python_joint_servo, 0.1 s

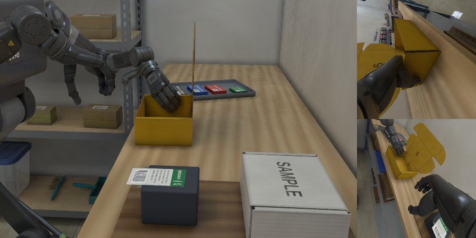R joints 47 64 -23 120 95 -73 -13, 415 -229 1022, 10 14 -99, 55 82 17, 54, tips 15 13 124, 21 82 126, 4 82 126, -13 82 121, -27 81 110. L joints 19 51 -22 118 54 -53 -56, 486 235 858, 65 16 -75, -21 98 2, 9, tips 13 -41 125, 21 -63 124, 5 -67 124, -13 -63 121, -28 -66 109. Torso joints 270. Base. Camera 889 -1154 1302, -25 91 -32, 96 27 1
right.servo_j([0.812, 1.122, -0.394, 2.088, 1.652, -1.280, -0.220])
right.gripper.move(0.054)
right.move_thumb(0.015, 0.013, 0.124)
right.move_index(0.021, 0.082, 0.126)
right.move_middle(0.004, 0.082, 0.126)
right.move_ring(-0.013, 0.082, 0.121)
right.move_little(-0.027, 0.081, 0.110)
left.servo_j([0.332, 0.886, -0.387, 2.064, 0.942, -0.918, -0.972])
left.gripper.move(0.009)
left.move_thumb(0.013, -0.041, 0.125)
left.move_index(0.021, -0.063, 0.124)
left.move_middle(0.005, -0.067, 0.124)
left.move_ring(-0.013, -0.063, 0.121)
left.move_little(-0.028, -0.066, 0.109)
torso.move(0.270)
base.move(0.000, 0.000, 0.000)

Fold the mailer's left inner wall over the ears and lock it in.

right.gripper.move(0.035)
right.move_thumb(0.015, 0.024, 0.124)
right.move_index(0.021, 0.070, 0.126)
right.move_middle(0.004, 0.070, 0.126)
right.move_ring(-0.013, 0.070, 0.121)
right.move_little(-0.027, 0.074, 0.109)
left.servo_j([0.332, 0.885, -0.388, 2.061, 0.948, -0.915, -0.978])
left.gripper.move(0.008)
left.move_thumb(0.014, -0.037, 0.120)
left.move_index(0.020, -0.054, 0.120)
left.move_middle(0.004, -0.075, 0.125)
left.move_ring(-0.012, -0.064, 0.120)
left.move_little(-0.027, -0.071, 0.109)
